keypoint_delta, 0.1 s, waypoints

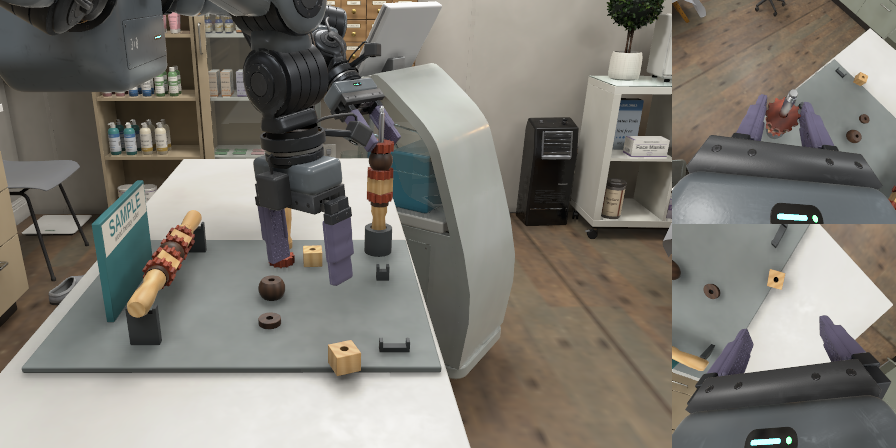R -33 291 635, 9 100 0, 72 -7 -69, 94. L 81 248 1056, 49 66 -57, -75 0 -66, 47. Camera 476, 0 36 93, 100 0 0

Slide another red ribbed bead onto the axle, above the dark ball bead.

R500500500 L500501501488500489511500508
